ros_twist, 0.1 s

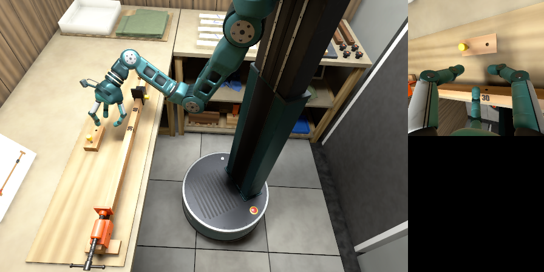R 502 -170 120, 35 14 -93, -85 -37 -37, 52, tips 0 -35 152, 30 17 152, -30 17 153. Base. Camera 469 527 843, -29 -53 -79, -90 43 5

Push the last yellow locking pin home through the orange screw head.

twist: {linear: {x: 0.205, y: 0.023, z: -0.004}, angular: {x: -0.10, y: 0.86, z: 0.43}}
gripper: {position: 0.053}
thumb: {thumb_x: 0.000, thumb_y: 0.000, thumb_z: 0.000}
index: {index_x: 0.000, index_y: 0.000, index_z: 0.000}
middle: {middle_x: 0.000, middle_y: 0.000, middle_z: 0.000}
cmd_vel: {linear: {x: 0.000, y: 0.000}, angular: {z: 0.00}}
